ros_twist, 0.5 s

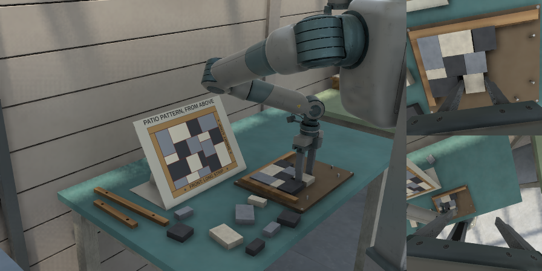R 498 -158 1358, 0 0 -100, 0 -100 0, 128. L 378 26 914, -1 3 -100, 45 -89 -3, 62. Base. Camera -787 847 1628, 87 -32 -38, -35 -94 1

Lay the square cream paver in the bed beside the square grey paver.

right_twist: {linear: {x: 0.001, y: -0.002, z: -0.001}, angular: {x: 0.00, y: 0.00, z: 0.00}}
right_gripper: {position: 0.128}
left_twist: {linear: {x: -0.009, y: 0.018, z: 0.011}, angular: {x: 0.21, y: 0.10, z: 0.00}}
left_gripper: {position: 0.062}
cmd_vel: {linear: {x: 0.000, y: 0.000}, angular: {z: 0.000}}
